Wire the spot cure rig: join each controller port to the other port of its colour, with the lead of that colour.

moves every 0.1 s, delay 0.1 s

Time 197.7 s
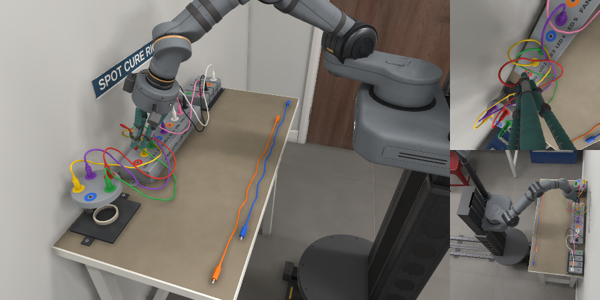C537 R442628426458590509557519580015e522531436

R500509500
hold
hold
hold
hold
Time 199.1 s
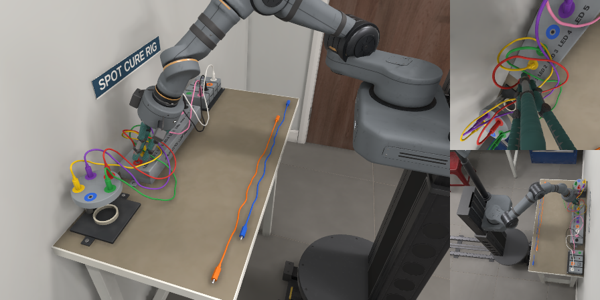C537 R442637426454589507556523580015e521537437

R501513500
R502514500
R502513500
R503513501
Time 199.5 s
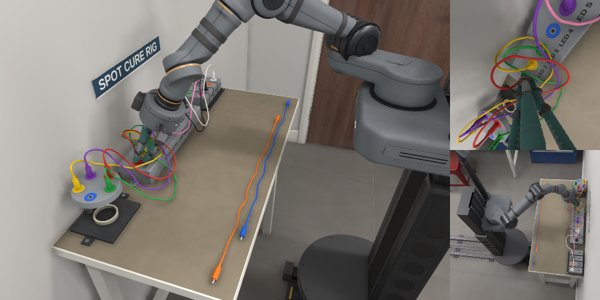C537 R442639426453588507556524580015e521539437

hold
hold
R502508501
R501504501500501496507
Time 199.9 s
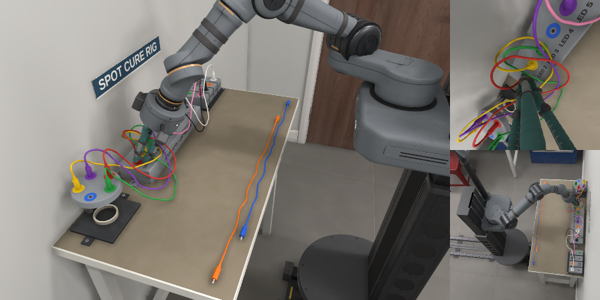C537 R442639426452588507555524580015e521539437

R501501501
R500499501
R500498501500500500500
hold
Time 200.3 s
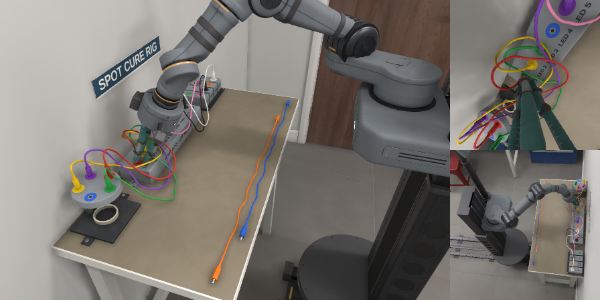C537 R442639426455589507557522579016e520538436

hold
hold
hold
R500498501500500500510
R500498501500500500507
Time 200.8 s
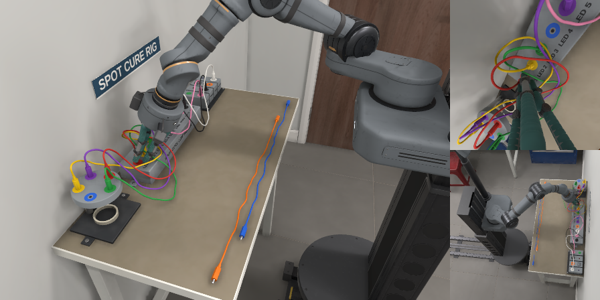C537 R442639426455589507556523579016e520538436

hold
hold
R504495499
R510484499501499499500
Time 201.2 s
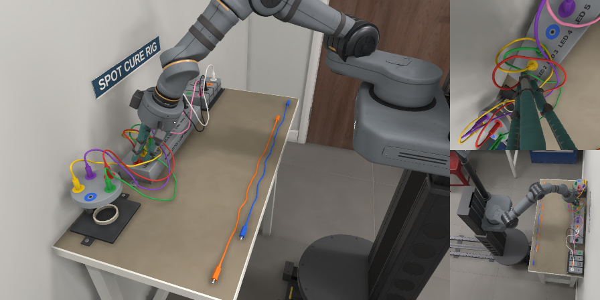C537 R442638426455589507556523579023e520538437

R517473500503495495500
R524467502507489489500
R533466505509485485500
R542465509510483484500
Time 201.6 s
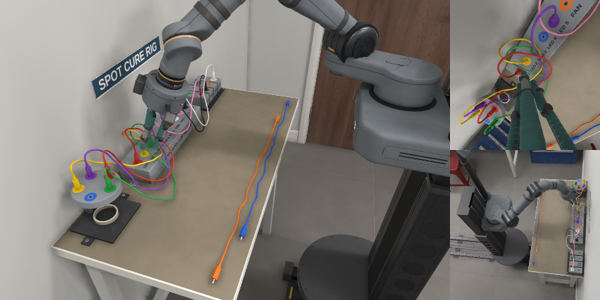C537 R450626427463593508549511587023e525528437

R551469516510483484500
R557475522510484483500
R559484528510484483500
R560492532510484483500
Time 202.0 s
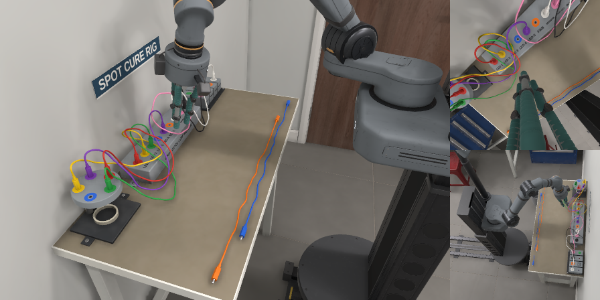C537 R473613435482597515526489596023e534516440

R560499536510484483500
R559504538511484482500
R556510539511484482500
R554514541511484483500
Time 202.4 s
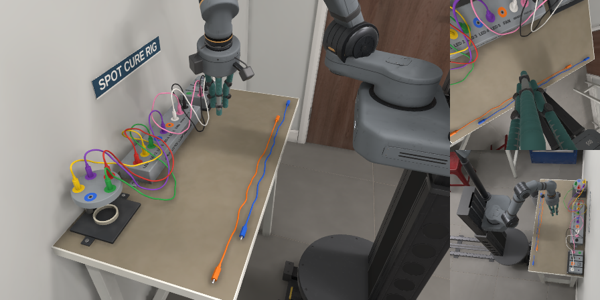C537 R499613450500596528497472596023e544510445

R552518542510484483500
R550521543510484483500
R545525541510484483500e491513502
R540528538510484484500
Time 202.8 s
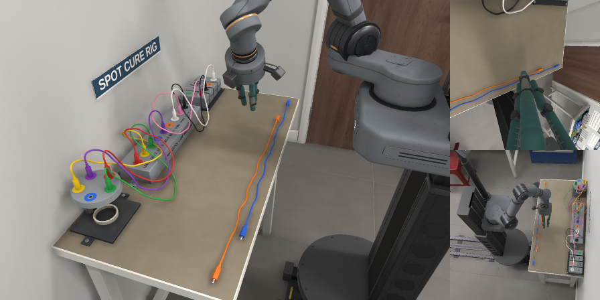C537 R523623470516588546462463585023e545511448

R535530535510484484500
R527530529510484484500
R518529522509486486500
R511526516506489490500
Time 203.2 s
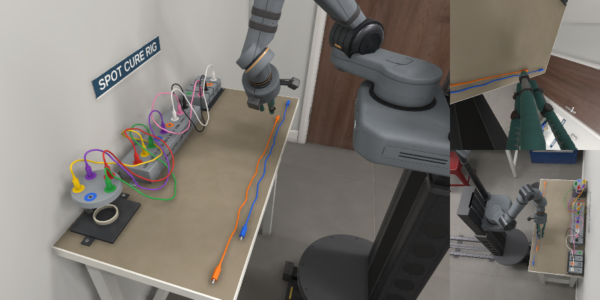C537 R535635483522576561438463569023e537520445

R506519510503493494500
R503509504
hold
hold
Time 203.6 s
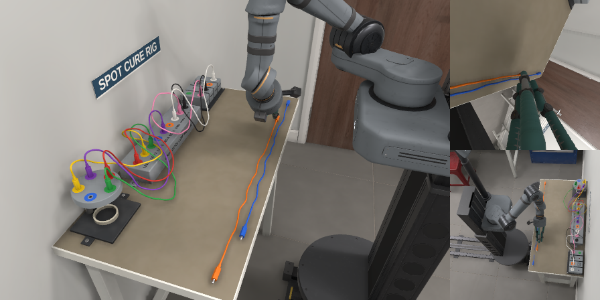C537 R537641486522572566429465562023e530530441

R500500500
hold
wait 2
R505504507508500498500
R510509514515500495500
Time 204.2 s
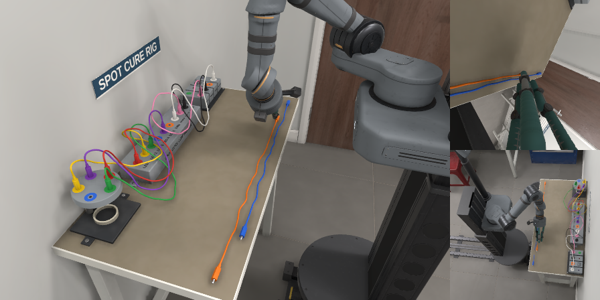C537 R537641486522572566430465562023e531530441

R512513517517499494500
R513515518517499495500
R511516516513500496500
R507517513508500497497
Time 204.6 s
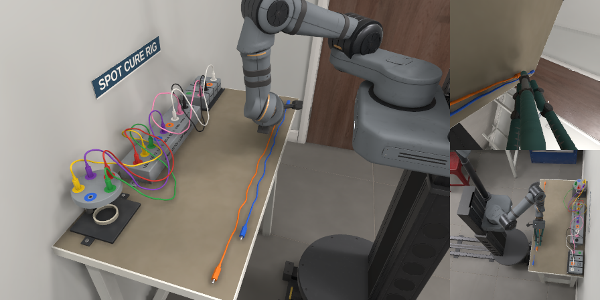C537 R542647493527552581426457552023e522549433

R504513507
R501508502501499500500
R500504499
hold
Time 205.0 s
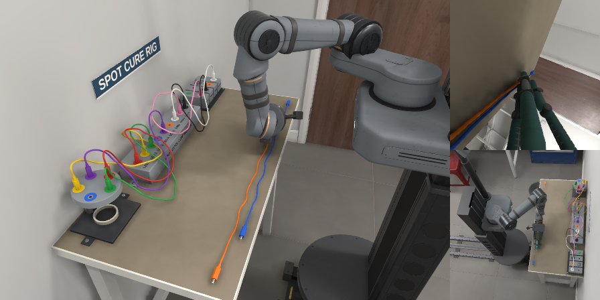C537 R544652497528545585425455548020e519560431

R500503500498500500493
hold
R499503500
hold
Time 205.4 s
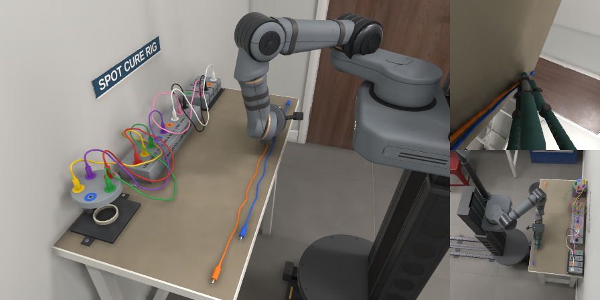C537 R544652497528544585425455548016e519560431

R499503500499500500496
hold
R499502500499500500490
R499498500
R498493500499499501500
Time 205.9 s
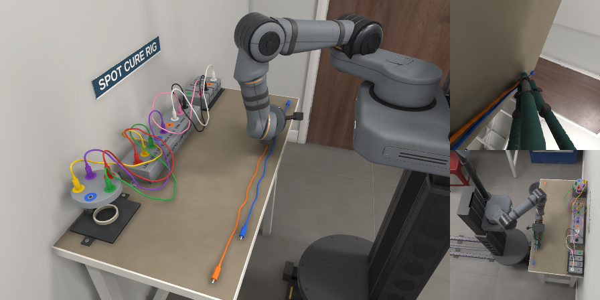C537 R544652497528544585425455548016e519561431

R497494501499497501500
R496499501500496500500
R496503501
R498504500500499500510
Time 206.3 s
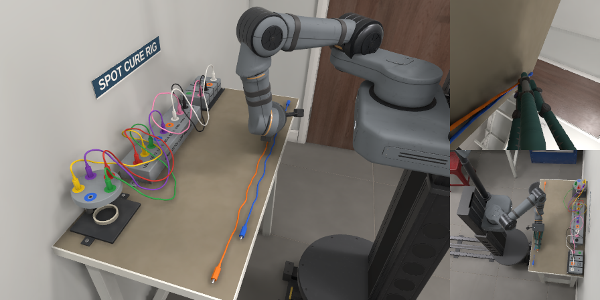C537 R543651497524545586423455545015e520559431

R500503500500500500505
hold
hold
hold
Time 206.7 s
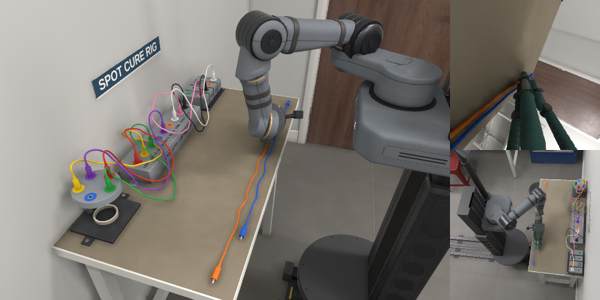C537 R543652497524545586423455545021e520560431

R500502500
R500504500500500500492
R500505500
hold
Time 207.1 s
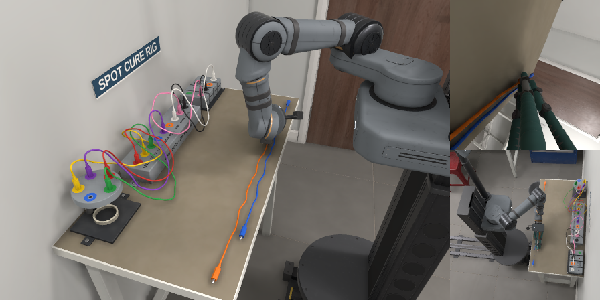C537 R543652497525545586423455545017e520560431

hold
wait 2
R499495502492505508490
R498486504485510515500
R499476507482513518500
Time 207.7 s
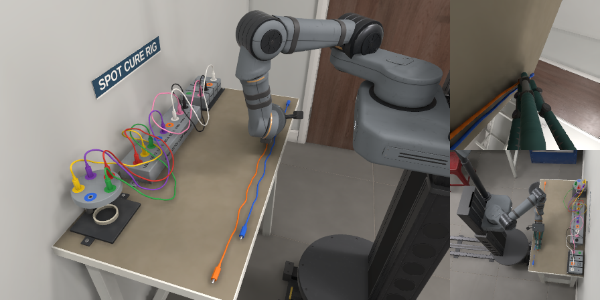C537 R542652497524549584426454549016e521556433

R497472509483513518500
R492471514484513517500
R487471521484513517500
R482474527484513517500
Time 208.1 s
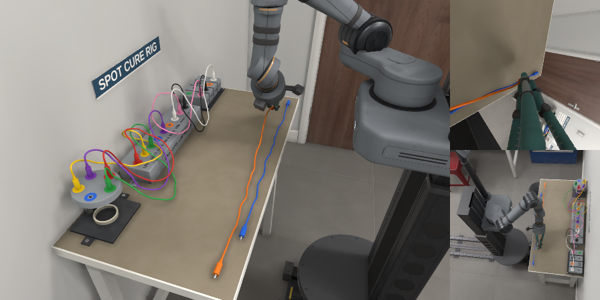C537 R541640501521576562451453574015e537526457

R477478530484513517500
R473484532484512517500
R471488533484512518500
R470493534484512518500
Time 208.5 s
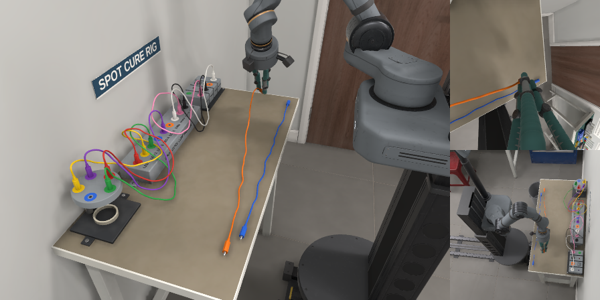C537 R531631514510593537479466592015e555513478

R469496534484512519500
R467499532484512519500
R466502531484512519500
R465505529484512519500
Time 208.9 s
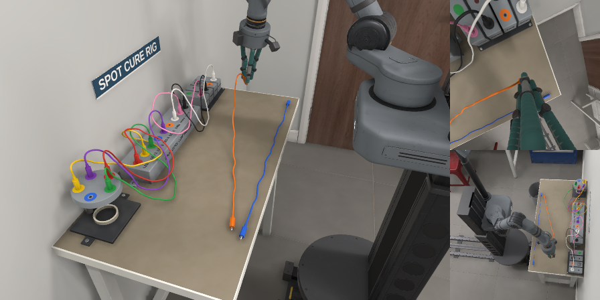C537 R518628528488598513504487599015e561514494

R465506525483512519500
R464506522484511518500
R464506518487509515500
R467506513492506509500
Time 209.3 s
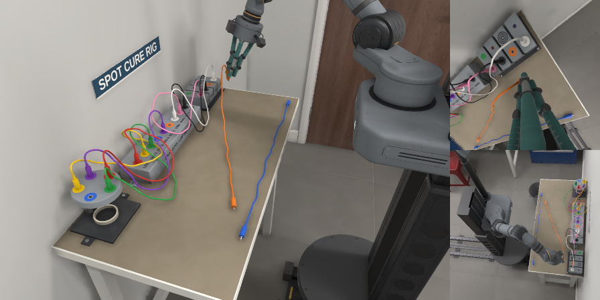C537 R503630541464593495522514596015e563526511

R470506508497502504500
R474505504
R481503503
R489501502
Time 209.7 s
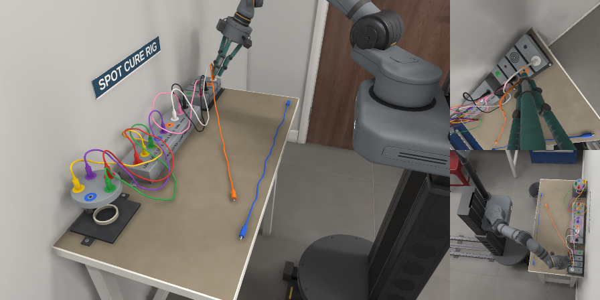C537 R490632546456589490526523594015e557536516

hold
R499500499
R499501499
hold
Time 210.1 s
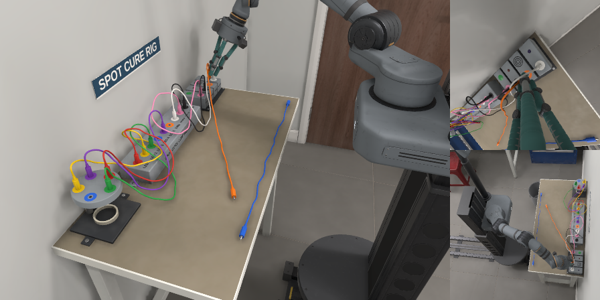C537 R488632547455589491526523594015e555537516

hold
hold
R500504499
R500509499499500500500
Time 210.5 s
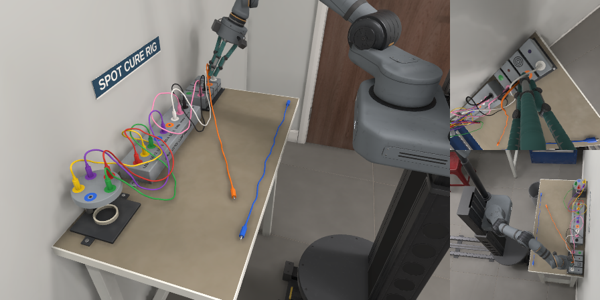C537 R487632547456589490526523594015e555538516

R500510499
R500508500
R500507500
R500508500
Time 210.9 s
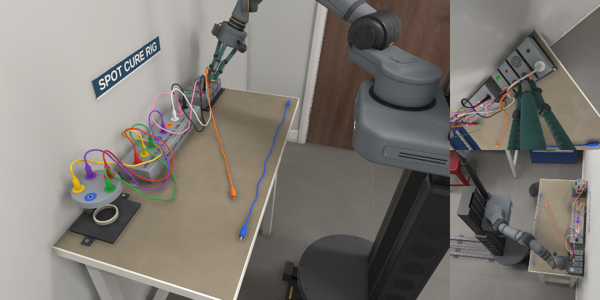C537 R487636547456589490526524594015e554540517

R501508501
R501510501
R502512501
R502514501
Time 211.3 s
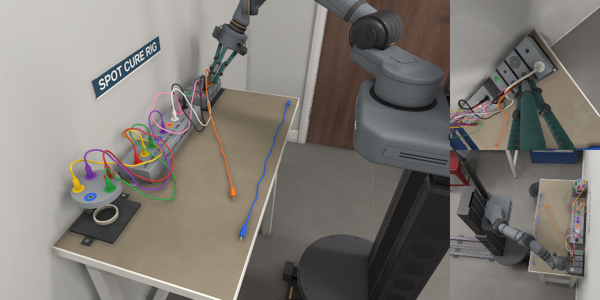C537 R488638547454588490525524594015e554541518

R502513501
R502513501
hold
R502512500
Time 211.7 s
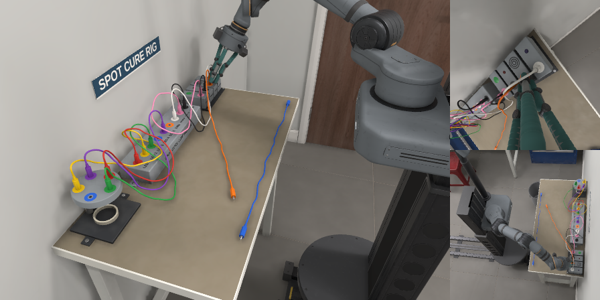C537 R488639547453588490525525594015e555542518

R501508500
R501504500500500497507
R500501500
R500499500
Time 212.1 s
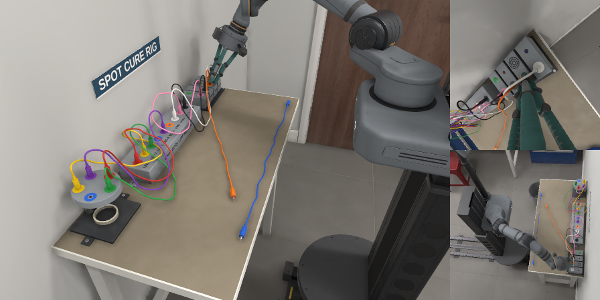C537 R488639547455589490526524594016e555542518

R500498500
hold
hold
R500498500500500500510
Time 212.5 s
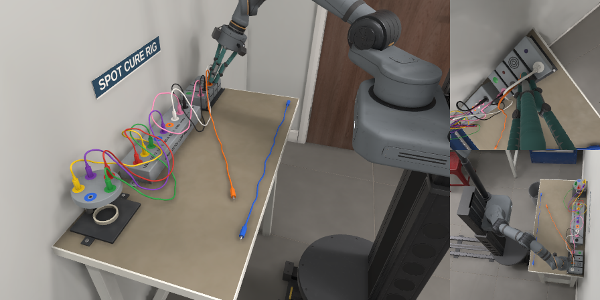C537 R488639547456589490526524594016e554542518

R500498500500500500508
hold
hold
R503496500
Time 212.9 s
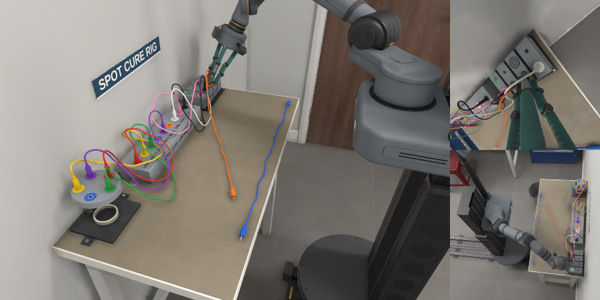C537 R487638547456589490526524594024e554541518

R508485500e511490498
R513474498499498500500
R517468496496496498500
R519467487494494496500
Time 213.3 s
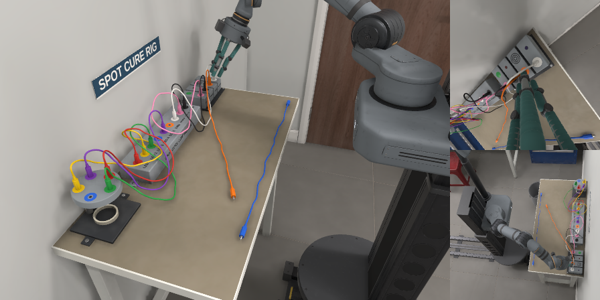C537 R492630546456589488524525594024e558537517

R519466476493494496500
R519469463493494496500
R518475451493493496500
R513483441493493496500
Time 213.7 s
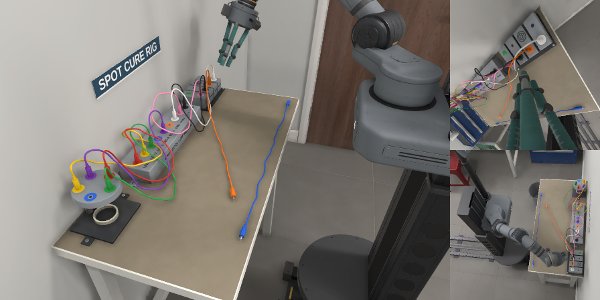C537 R500616534462590476518532593024e563528513

R509490437492493495500
R507496434492493495500
R504500433492493496500
R502504433493493496500
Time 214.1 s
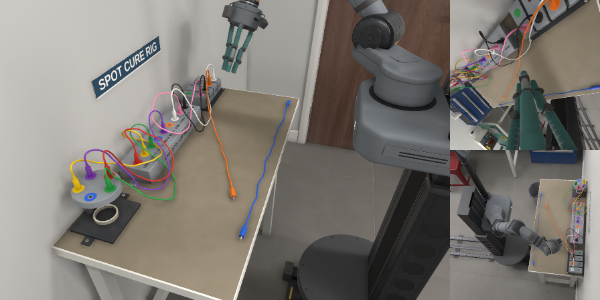C537 R504613504471588463510542590024e564517500

R501507433493493495500
R500509434492493495500
R499511435492493496500
R498513437493493496500e482507481
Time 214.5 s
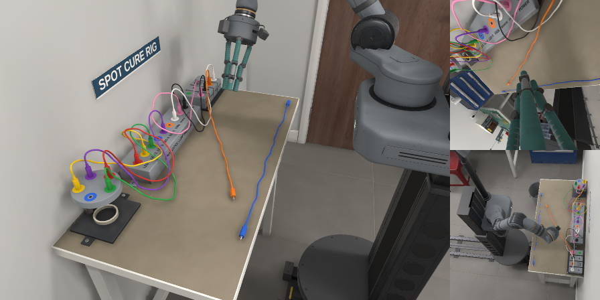C537 R504616478480586453505549587024e560515492

R497515436493493496500
R497517439493494497500
R497519440493494497500
R497521445493494496500
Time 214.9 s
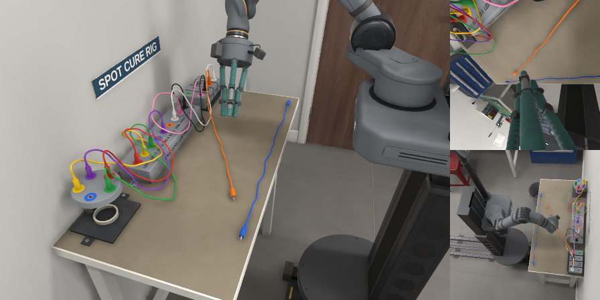C537 R503623451490582443500557582024e550519483

R496522450493494496500
R496523456493494497500
R497524464493494497500
R498523473494495497500
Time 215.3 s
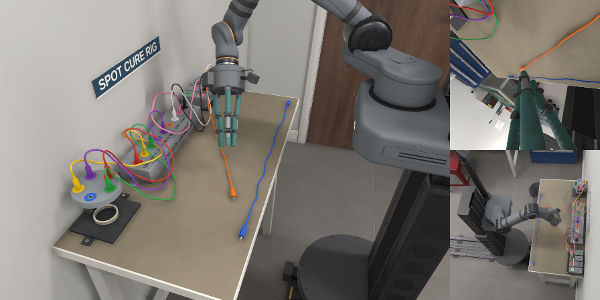C537 R501633430501576434496566575024e537528475

R498522481496497499500
R500517489498499500500
R500508495
R500502499500500500500
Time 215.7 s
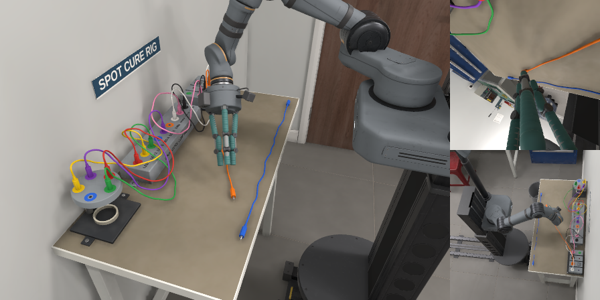C537 R501641422506572431494570572024e528537471

hold
hold
R500500500
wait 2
R503505492492500499500
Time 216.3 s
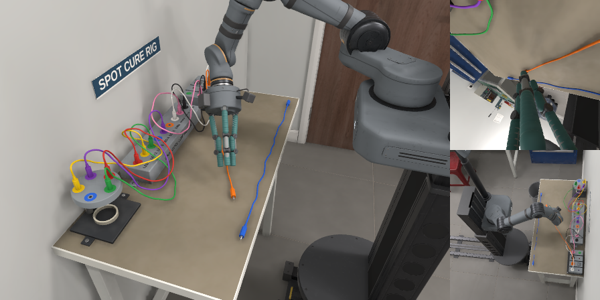C537 R501641422506572431494570572024e528538471

R505510484485500499500
R505514480482500499500
R506516478482500499500
R505518480486500499500
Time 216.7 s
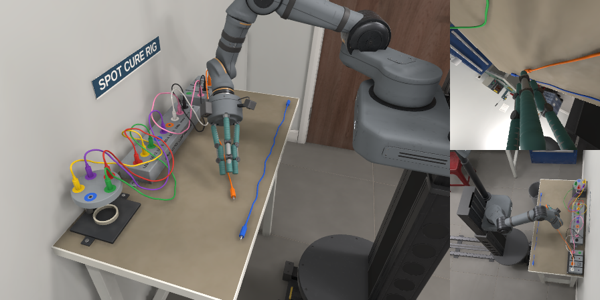C537 R502645416507558419495581558024e524549473

R504518485491500500497
R502514492496500500500
R501509498
hold
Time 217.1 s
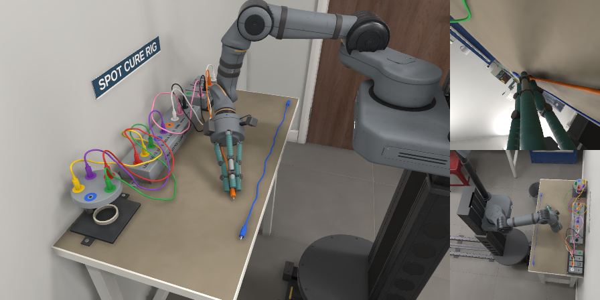C537 R504652409508545411496589545021e520564473

R500504500
R500504500501500500492
R500505500
hold
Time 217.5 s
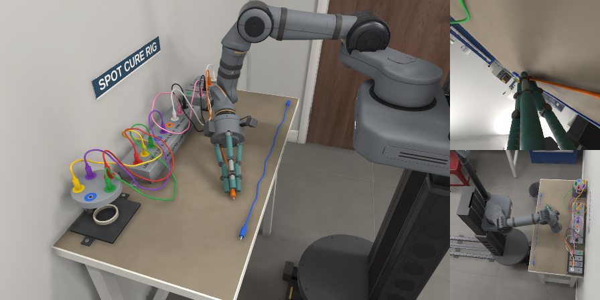C537 R505652409508544411496590544017e519565473

hold
hold
R498504500501500501507
hold
hold
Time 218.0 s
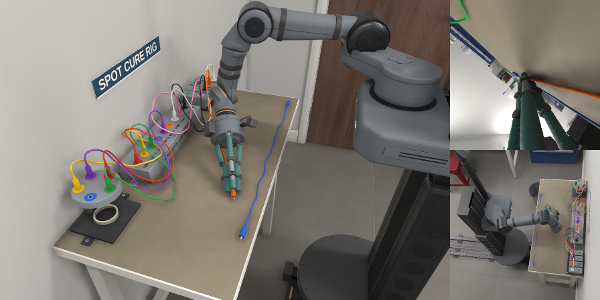C537 R505652409508544411496590544016e519565473

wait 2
R498491501511496506490
R496477503520492511500
R494465509523490512500
R490460517523490512500
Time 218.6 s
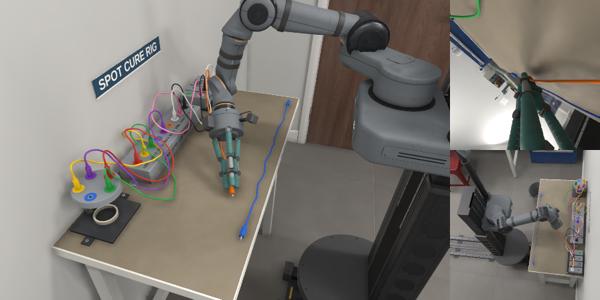C537 R503648410508557418486582556016e522552469

R481459528522490512500
R475461536522489512500
R471465543522489512500
R468470546523490512500
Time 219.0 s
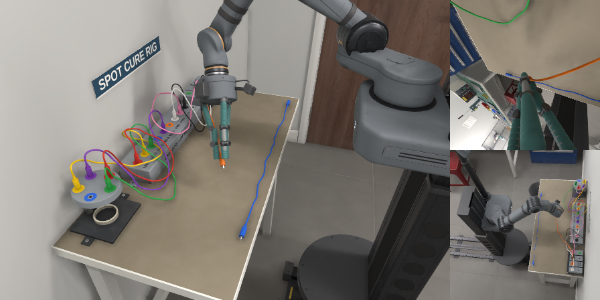C537 R496631421506582443463555575015e532527464

R465476549523491512500
R464480550523491513500
R463485551523490513500
R461489552524490513500
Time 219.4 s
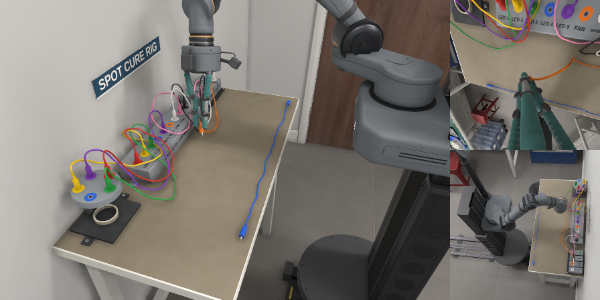C537 R482620442496596473445520581015e536519462

R460497551524491513500
R461505549523491513500
R466516541523490513500e492512496
R472525531523491513500e493516493
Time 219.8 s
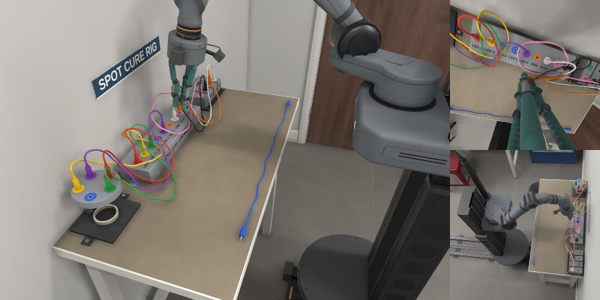C537 R466618464479598504433483572015e534519461

R482529516518493511500
R491527505511495507500
R497517501505497504500
R500507500
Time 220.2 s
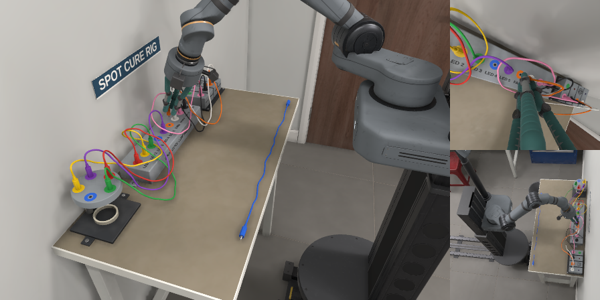C537 R457631472464589526430455556015e530528457

R501501500500500500500
R500501500
hold
hold
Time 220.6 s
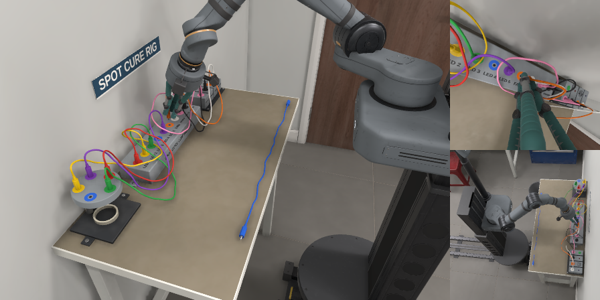C537 R457631472463589526430455555015e530528457

hold
hold
hold
R500505499
R500509499
